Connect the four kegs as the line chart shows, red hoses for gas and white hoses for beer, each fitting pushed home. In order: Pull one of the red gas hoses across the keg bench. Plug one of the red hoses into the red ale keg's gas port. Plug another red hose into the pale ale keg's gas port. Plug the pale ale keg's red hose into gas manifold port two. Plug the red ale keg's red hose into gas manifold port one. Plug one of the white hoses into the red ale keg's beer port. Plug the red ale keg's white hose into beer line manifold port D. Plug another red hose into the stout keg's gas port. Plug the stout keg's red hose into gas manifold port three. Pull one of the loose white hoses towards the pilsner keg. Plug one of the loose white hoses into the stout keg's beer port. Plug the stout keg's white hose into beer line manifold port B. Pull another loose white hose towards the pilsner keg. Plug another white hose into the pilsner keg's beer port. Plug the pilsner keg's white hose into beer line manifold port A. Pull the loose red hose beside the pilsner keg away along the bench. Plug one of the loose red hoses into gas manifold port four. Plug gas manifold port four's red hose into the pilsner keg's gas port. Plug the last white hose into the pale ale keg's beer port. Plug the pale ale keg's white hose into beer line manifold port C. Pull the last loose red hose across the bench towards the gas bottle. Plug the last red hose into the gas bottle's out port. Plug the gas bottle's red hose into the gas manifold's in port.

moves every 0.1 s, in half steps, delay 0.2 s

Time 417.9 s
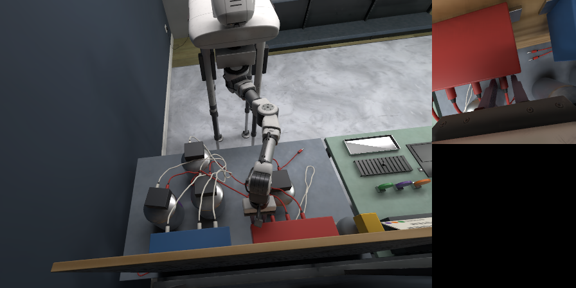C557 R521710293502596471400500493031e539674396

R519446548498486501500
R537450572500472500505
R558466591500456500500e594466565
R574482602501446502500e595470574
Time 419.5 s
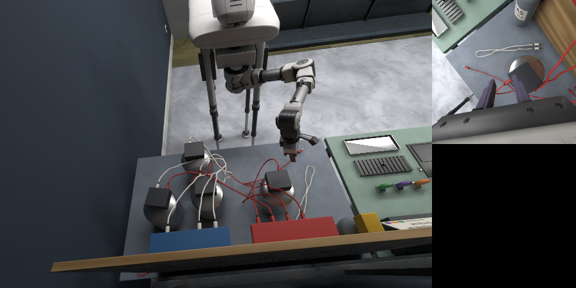C557 R570699363528595491478498403036e587657454

R577510610501440502500e522512586
R575522606501440502500e518516584
R571548602501444502500e514522582
R564572592503450500500e512528576
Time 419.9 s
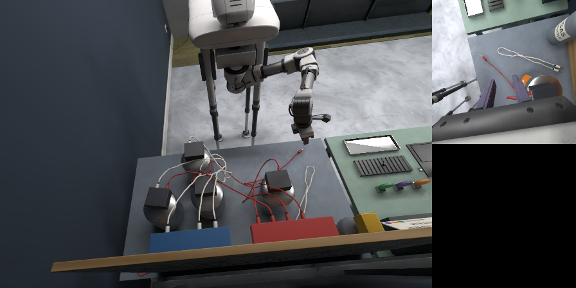C557 R586700385529596503519498402036e592659472

R548600571503460500500e514542559
R534616549501470502500e517552540
R521630532501482502500e518560524
R516634521500488500500e516562515
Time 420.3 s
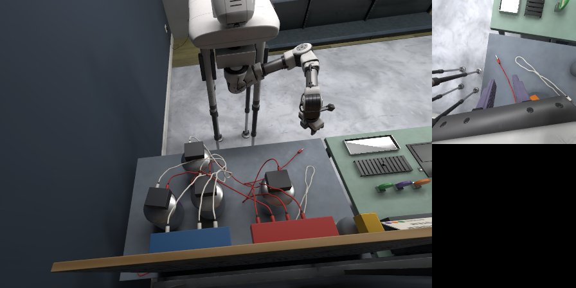C557 R597717402525596513550499413036e595667485

R512636516500490500500e514564509
R512634516500490500500e512566503
R510634517500492500500e511570504
R509630516500492500500e509584506
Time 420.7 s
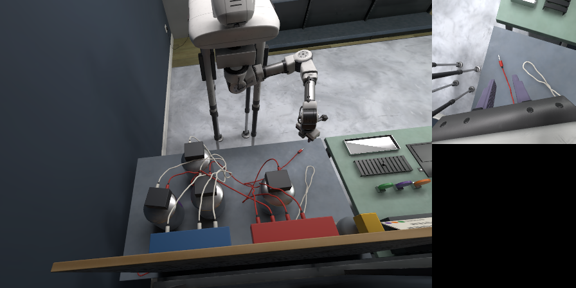C557 R601744406523596516558499418036e598680487

R510620513500494500500
R510604510499496498500
R509576508499498498500
R506550505
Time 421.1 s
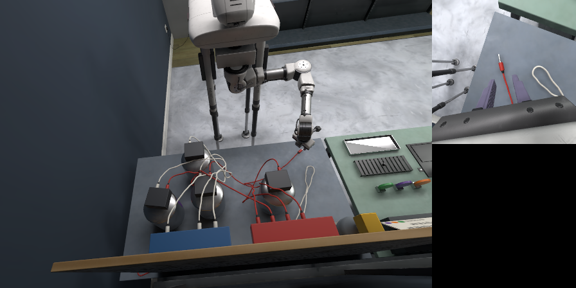C557 R603769409523596518562500421036e599695487

R504524502
R500508500
hold
hold
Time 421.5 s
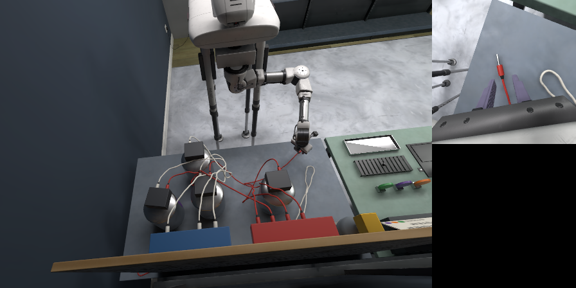C557 R604779410523596517562499422036e599700487

hold
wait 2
R504518509e500502503
R509534518503500500500e499508506
R511544522e498516511
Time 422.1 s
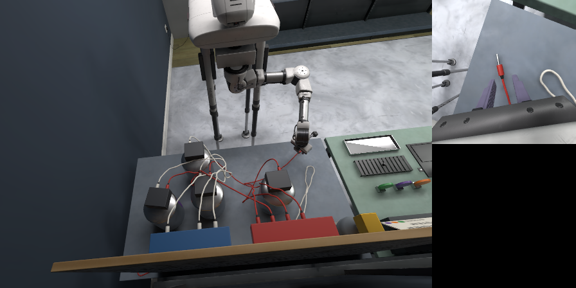C557 R604780411523596517562499422036e599700488

R512542516e498520507
R510540513e498518507
R509532508
R505518504
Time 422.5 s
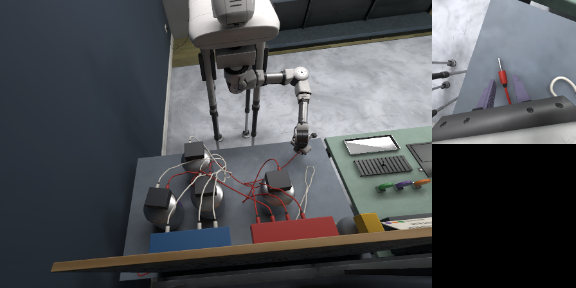C557 R606788414523596518562500422036e599703489

hold
hold
R500504500500502500464
hold
hold
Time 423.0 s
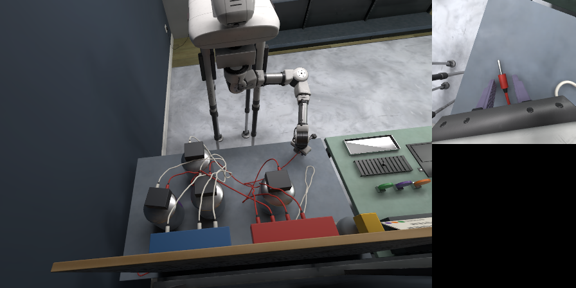C557 R607790415523596518562500422036e598704489

hold
hold
hold
hold
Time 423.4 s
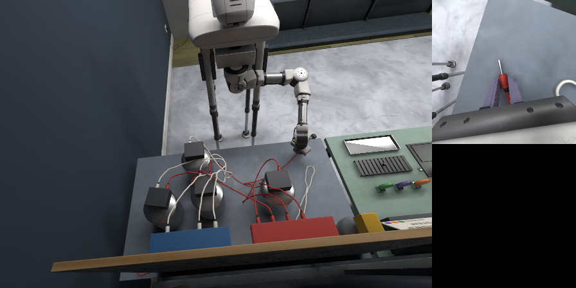C557 R607790415523596518562501421015e598704489

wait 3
R499482498
R498460497499500498500
R495434496
R489420496500502500500e502452506
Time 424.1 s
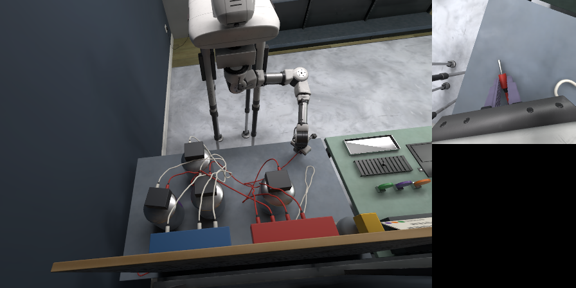C557 R607785415523596518562500421015e599702490

R475408496500508500500
R459402496502514499500
R441396494502520499500e498442507
R426394495502524499500e496440498
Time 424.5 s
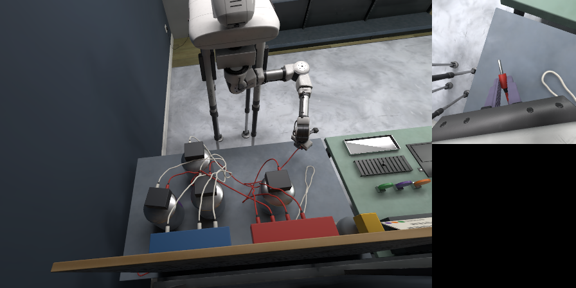C557 R602769414525596516557499418015e599693492

R414400495502530499500e494438492
R406410491503534500500e495448484
R395422486503540500500e497456472
R387430482501542502500e497462460
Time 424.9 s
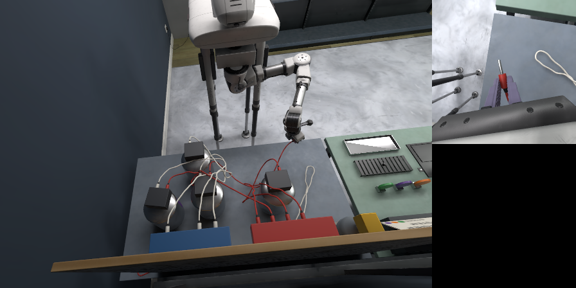C557 R585748413529595512540499408015e598681491

R380440480500544500500e498464447
R377448480500546500500e497472432
R374452479501546502500e493474418
R372454479501546502500e488470407
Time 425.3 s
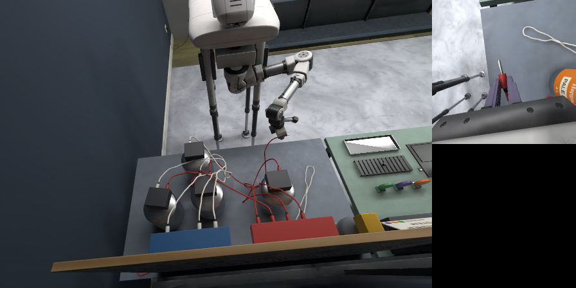C557 R562736409532595503510499401015e597673480

R370458480501546502500e480468397
R368462481501548502500e473470390
R367466482500548503500e461470384
R365470486500548503500e451470382
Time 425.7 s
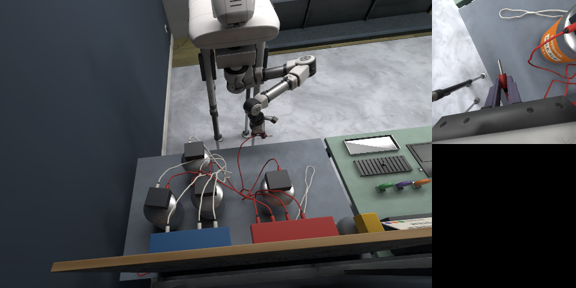C557 R536727406531595493478500402015e593667460

R363476490501548502500e439470378
R361484494501548502500e426470378
R360490500501546502500
R361496504500546503500
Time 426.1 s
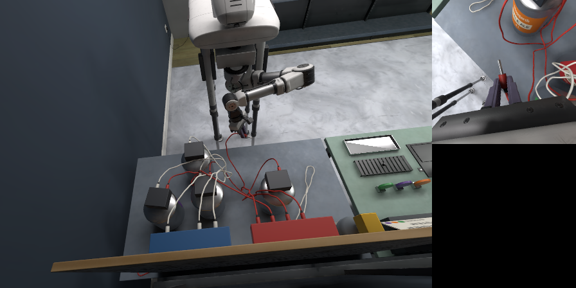C557 R509722404527595484447501415015e581660436

R362504513498550501500e398512381
R365510524500554500500e392526386
R376520538501556502500
R390528550501558502500
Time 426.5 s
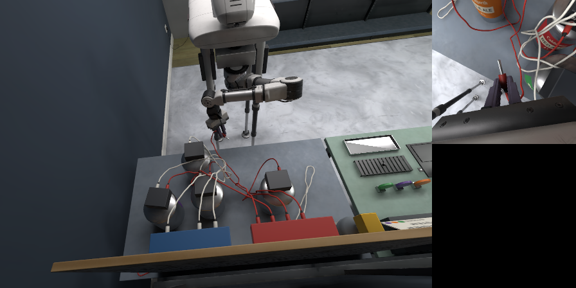C557 R482722407520595475421501438015e560660413

R408536564501558502500
R422544566501556502500
R439552546501550502500
R453556518500542500500
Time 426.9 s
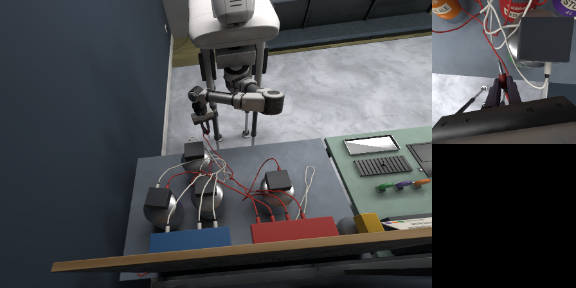C557 R462729419509595470404501474015e539662400

R474546492500526500500
R490528477
R500512480
hold
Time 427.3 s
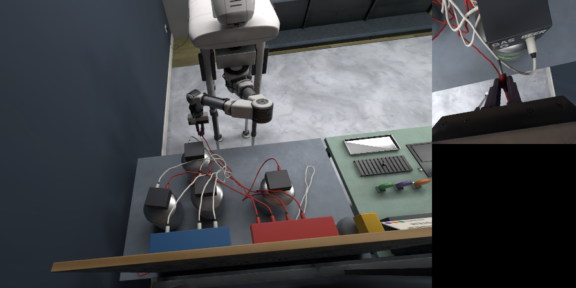C557 R456738419503595468400501494015e534667396

hold
hold
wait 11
R489498496500502503500
R480494493e486494498
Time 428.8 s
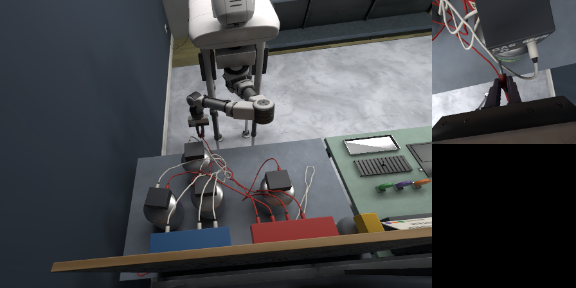C557 R456738418503595468400501493015e534667397

R480494490
R489498488
R496500488
R500500487
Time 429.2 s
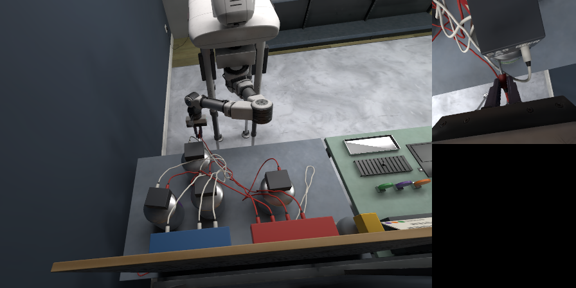C557 R453738416501595468400500494015e532667396

R500500487
R500500487
R501500492
hold
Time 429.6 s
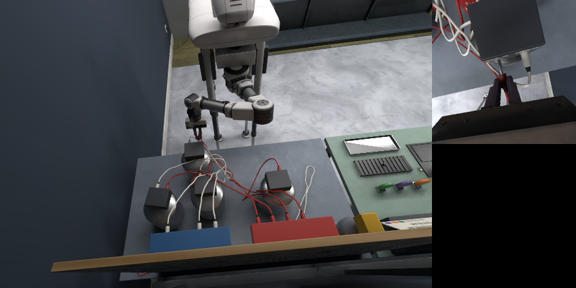C557 R453738414501595469400500494015e534667396

R501498494497500500500
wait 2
R498500494
R500502493
R498502491
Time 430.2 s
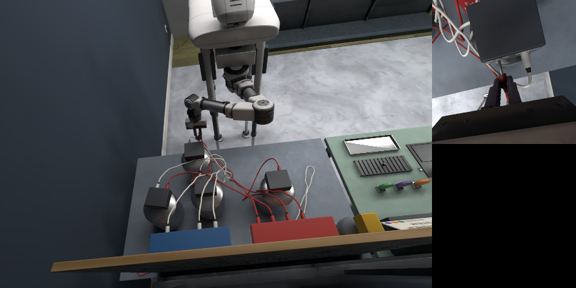C557 R453738413501595469400500495015e534668396

R498500494
hold
hold
hold
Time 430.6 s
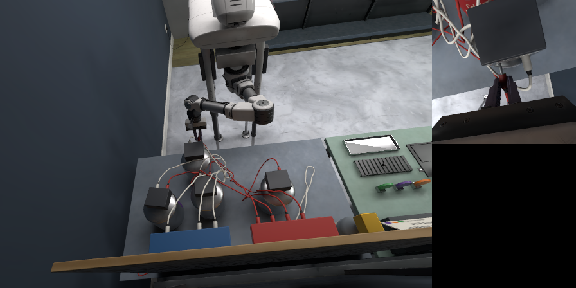C557 R453738412502595468400500494015e534668396

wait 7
R501498494
R502498489
R502498476
R502500466
R501500462
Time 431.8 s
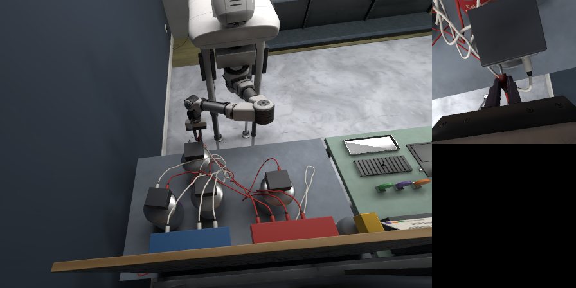C557 R453738411502595469400500495015e535668396

R501500464
R497502472
R497504480
hold
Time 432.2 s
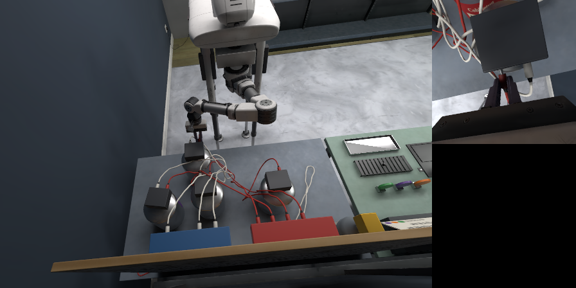C557 R454737408502595470400500494015e538669397

R497506482
hold
hold
R496506488
R495506494
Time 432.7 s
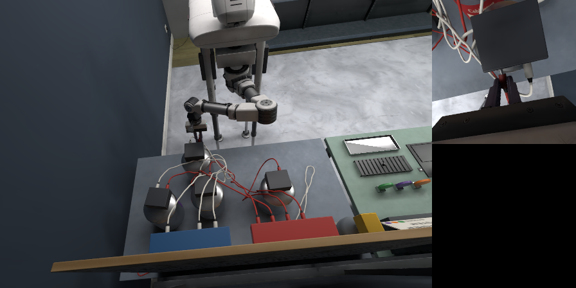C557 R454737408502595470400501494015e537669397

R495504494e497490502
Re500492503
hold
hold
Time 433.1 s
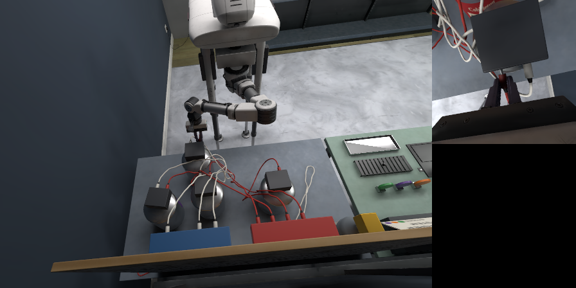C557 R454738409503595470400501494015e537668397

R495500494497502502500
R499500498500504503500
hold
R498500497
R498500487
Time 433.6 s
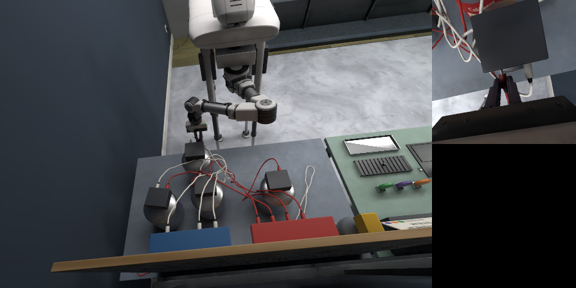C557 R454738409501595470400500495015e538668397

R499500476
R500500470
R498500474
R498500484
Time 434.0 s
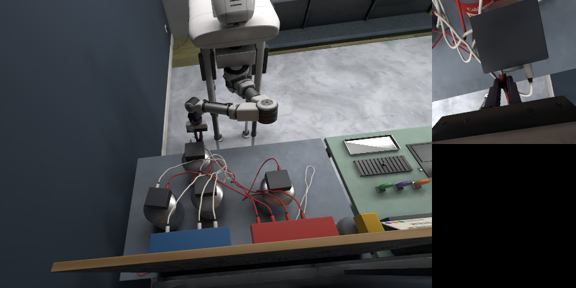C557 R454738406501596470400500495015e539669398

hold
hold
hold
R497500490496500501515
R498500494
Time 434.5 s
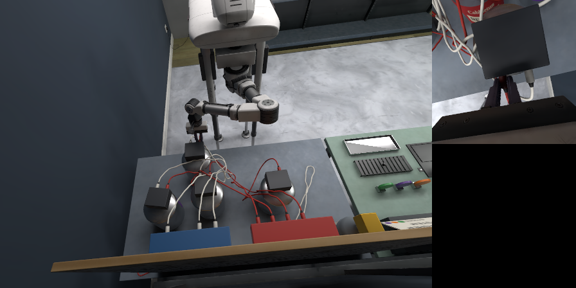C557 R454738406501596471400500495015e539669398

hold
R498500494
hold
hold
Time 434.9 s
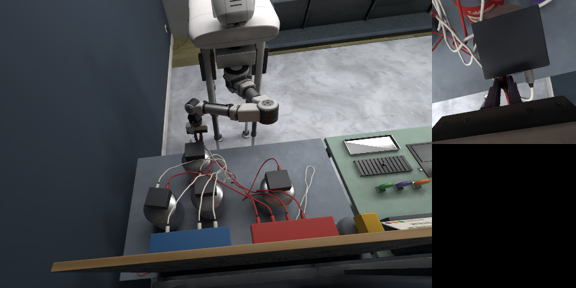C557 R454738405501595470400500495030e539669397

hold
hold
hold
R498484511
R503464520
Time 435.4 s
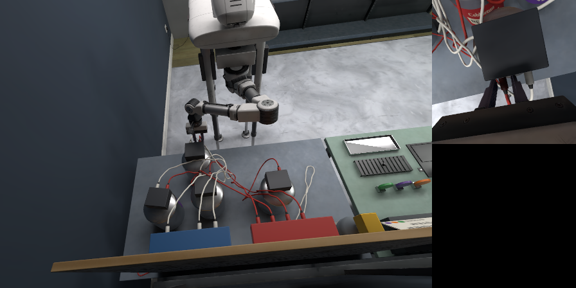C557 R454738405501595469400499495030e539669398

R520440520502500499500
R542426509502498499500e550470533
R568420491503496500500e586478551
R590424477504496499500
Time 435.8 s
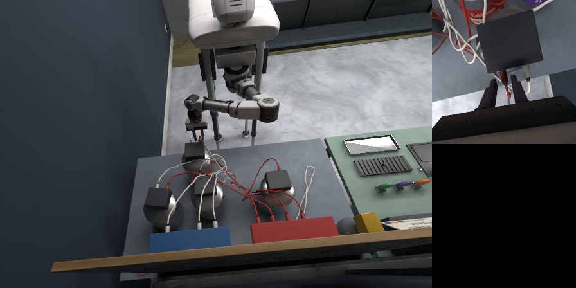C557 R456729409501595470400500495030e544665401

R607436470504500499500
R616452468502504499500
R623470468500506500500
R627484470499510498500e613534618
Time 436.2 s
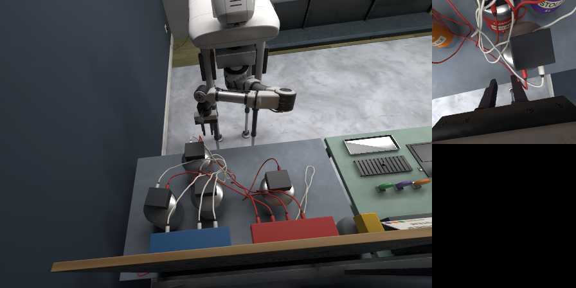C557 R475715404501596472400500494030e567668415

R628496471499512498500e604536629
R628502474498514497500e589552626
R628506474497514500500e571580614
R628508471497514500500e556574615
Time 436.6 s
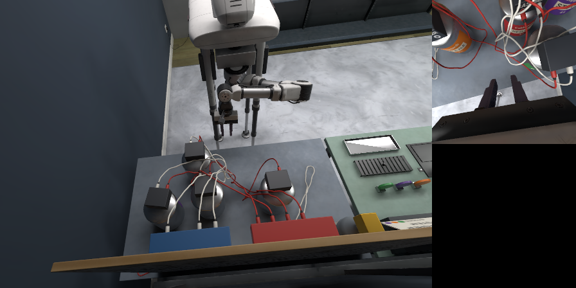C557 R500712398499596471400500502030e588678439

R628506471497514500500e542542623
R628506474496514498500e528530614
R628506474496514498500e519542596
R627508472497514500500e511552572
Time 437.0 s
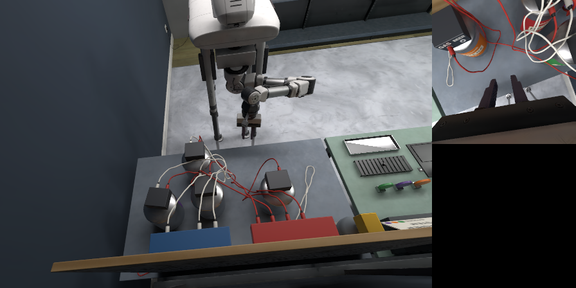C557 R526713392496595470401499512030e598689463

R627508472499514498500e506546558
R628506474499514498500e502536546
R628506474497514500500e500532537
R625506474497512500500
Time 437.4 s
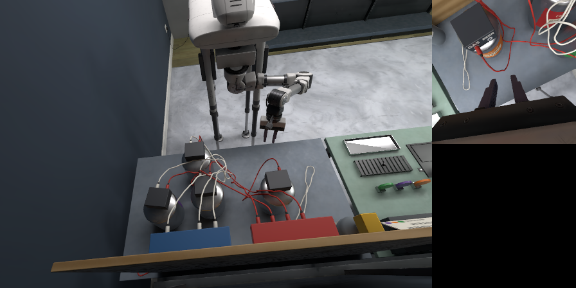C557 R554714386492595469403500524030e599698476

R614506475497512500500
R599504478499510498500
R574504485499508498500e500502503
R549504488499506498500
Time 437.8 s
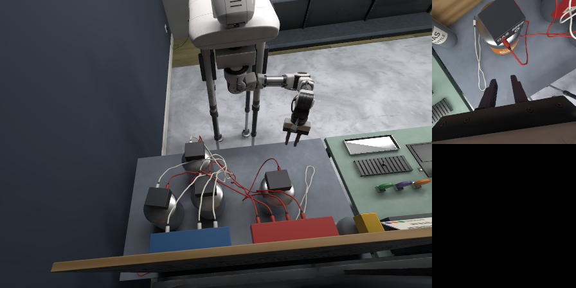C557 R575715382489594468405499531030e599703479

R524502492
hold
hold
hold
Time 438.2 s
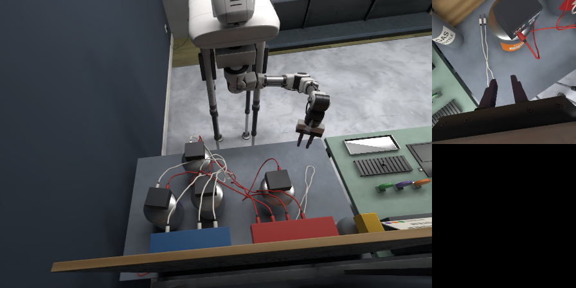C557 R584716380488594468406500535030e599702479

B501500500
B509500500
R500500500 B524500500
B540500500
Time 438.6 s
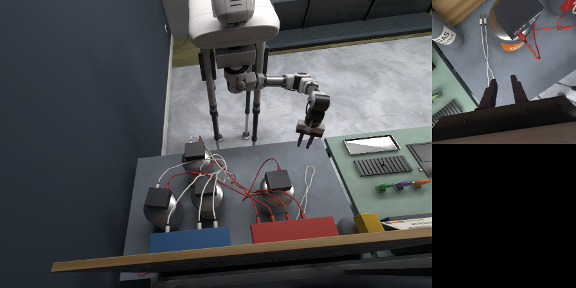C557 R584716380488594468406500535030e599702478

B552500501
B555500501
B550500501
B538500500
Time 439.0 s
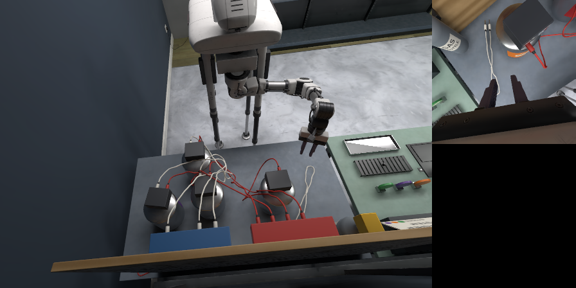C557 R586716360488594468406500534030e601702459

B521500500
hold
hold
hold
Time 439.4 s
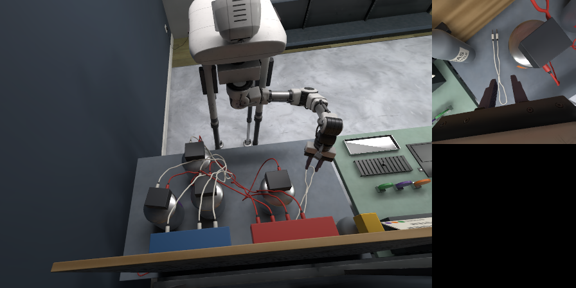C557 R587716349488594468406500534030e602702448

hold
hold
hold
R500496500
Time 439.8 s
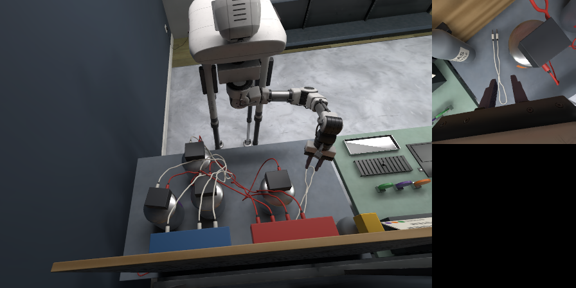C557 R587716350488594468406500534030e602702449

R502484489500502500500
R505466474498504501500
R508444451498506501500
R511430432497508502500
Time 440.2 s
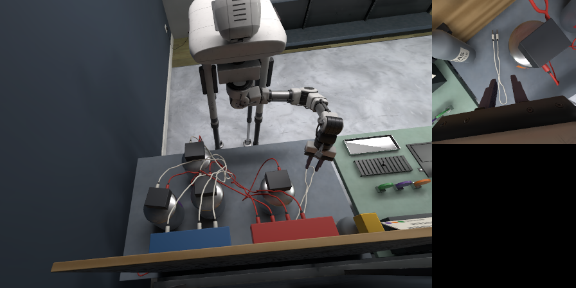C557 R587714349488594468406500535030e602700446

R516434408496512501500
R520450390494514502500e481446402
R523484380494514502500
R522518383494514502500
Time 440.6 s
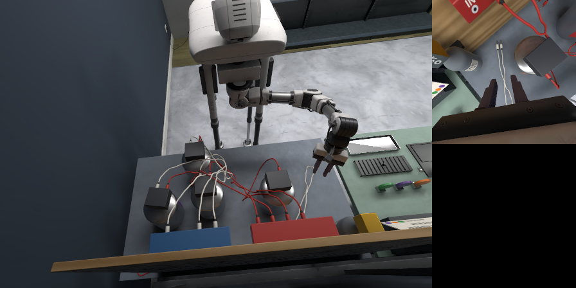C557 R590701334484593467409500542030e600690429

R518566407496512501500
R511604434494508499500e489550466
R506626465e499568496
R504632485e503574510
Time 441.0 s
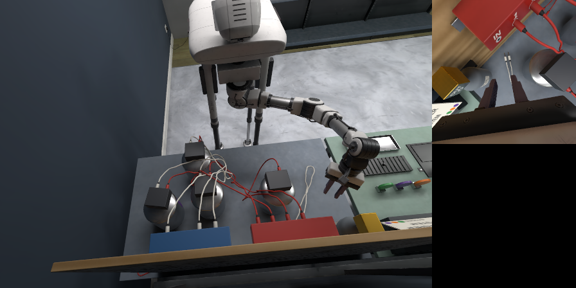C557 R594707312479592466413499550030e595693414

R502634496e503574520
R502634499500500500500e499572518
R500632500e495570516
R500632500e490572513
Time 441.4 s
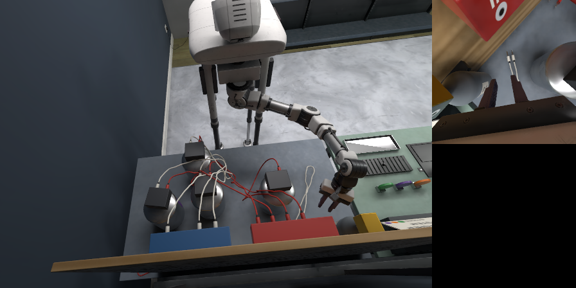C557 R594733309479591465414500551030e595707416

R499632498e487566510
R496628495e484560505
R482612483e480550490
R465588466e475538474
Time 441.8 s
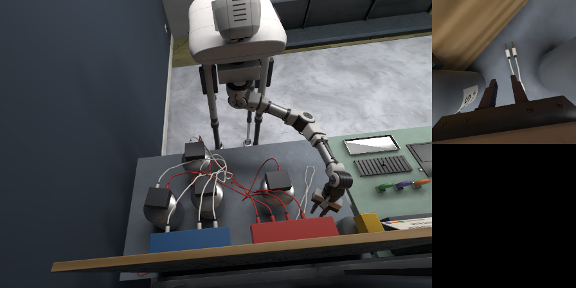C557 R594760309479591465414500551030e593721418

R451556452e475520456
R448528447
R455510454
R468506467
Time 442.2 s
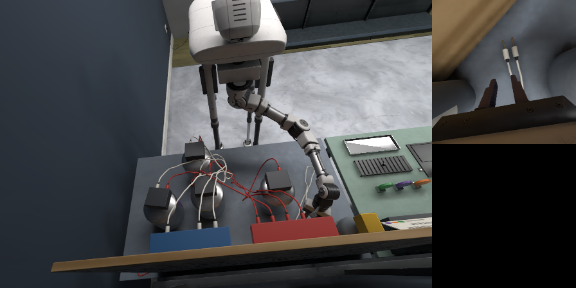C557 R587776301479591465414499551030e587726410

R484502482
hold
hold
hold
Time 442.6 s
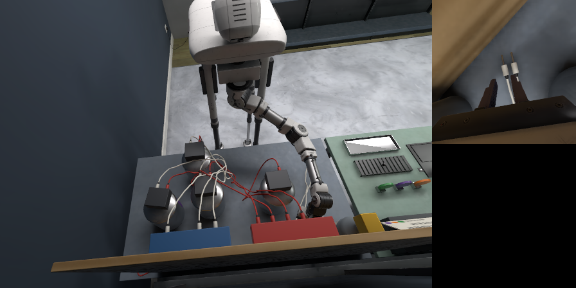C557 R581777296479591465414500551030e585726406

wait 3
R492508489500500500497
R482516476
R472522463
R472522459499498498500
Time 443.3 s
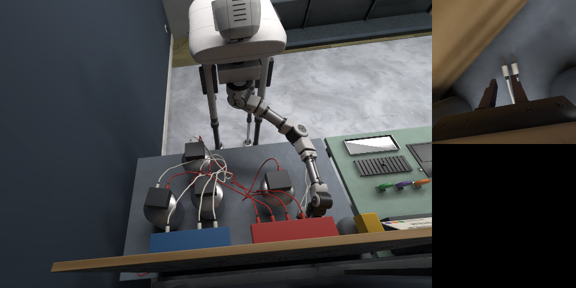C557 R580778294479591465414500551030e584726404

R470524457
R473526460
R481528472
R492530486
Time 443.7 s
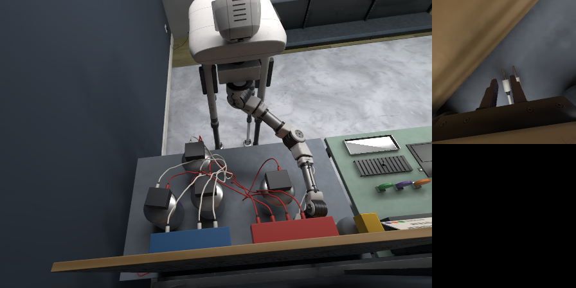C557 R574784285480591465413500550027e578727396

R499530496
R500526500
R500518503
Re503498500
